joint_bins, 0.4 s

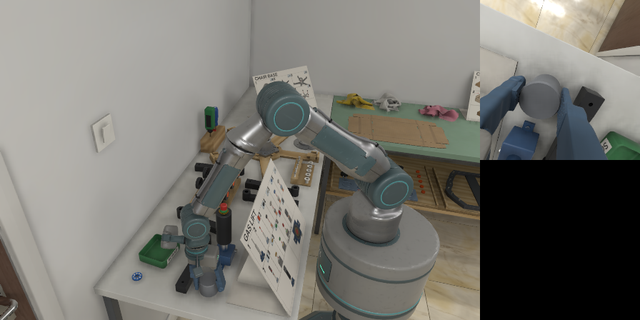R joints -13 46 104 0 30 112, 562 119 27, 0 0 -100, 99 -16 0, 58. Torso joints 164. Base. Camera 446 853 908, 0 -86 -52, -100 -1 1

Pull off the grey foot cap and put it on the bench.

128 130 127 128 127 128 138 128 128 128 128
